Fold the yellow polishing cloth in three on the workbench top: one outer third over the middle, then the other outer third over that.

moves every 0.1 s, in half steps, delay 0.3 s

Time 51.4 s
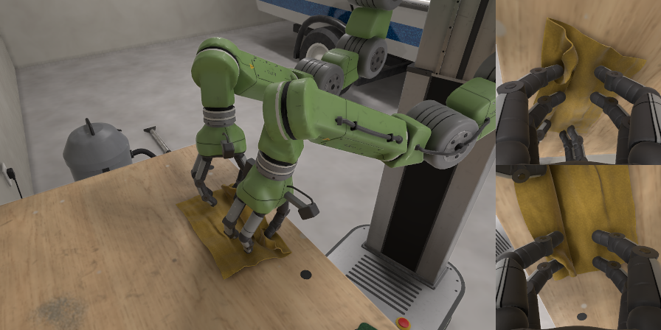C535 R485619391499598479404494474033t518475646i518525647m482526646r482474647e541584452 L500619363476597505433487427036t518526647i518474647m482475646r482524646e583584388

R469474492 L480472475
R475464491 L482466479499498502500
R479462492499502502500 L484464480502492501500
R480468490502508501500 L481468478504474500500
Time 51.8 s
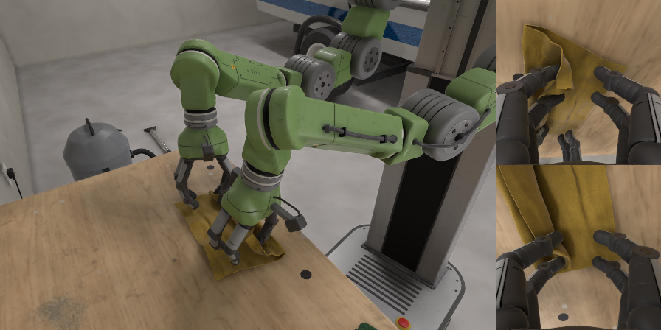C535 R477618389499598479404494474035t518475646i518526647m482526646r482474646e534581449 L494618357476597505433487427035t518525647i518474647m482475646r482525646e578576384

R480476487504514498500 L479474477508456503500
R484482488505516496500 L482482484511444502500
R489486491505518496500 L484488488511440502500
R494492494505518496500 L488490493511438502500
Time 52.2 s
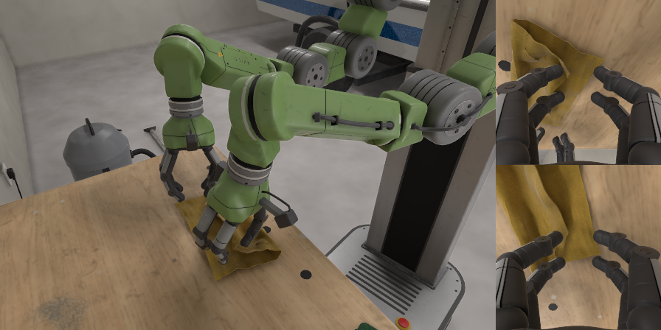C535 R472612387499598479403494477035t518475646i518526647m482526646r482475646e530575446 L490611352475597504439488422035t518525647i518474647m482475646r482525646e574566381

R495492497505518496500 L493494496511438502500
R498496499505518496500 L495494497509442501500
R501496498504516498500 L497496498509450501500
L501498498506468502500
